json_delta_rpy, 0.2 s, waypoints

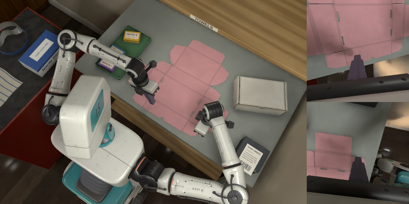R 353 -310 52, 0 0 -100, -100 2 0, 0. L 351 -47 52, -1 -31 -95, -1 -95 31, 0. Base. Camera -35 -298 1204, 31 20 -93, 53 -85 0

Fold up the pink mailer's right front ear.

{"right": {"position": {"x": -1.2, "y": -12.9, "z": -6.1}, "rotation": {"roll": -0.2, "pitch": 0.0, "yaw": -3.5}}, "left": {"position": {"x": 1.5, "y": -7.7, "z": -1.9}, "rotation": {"roll": 0.0, "pitch": 0.0, "yaw": -0.4}}}
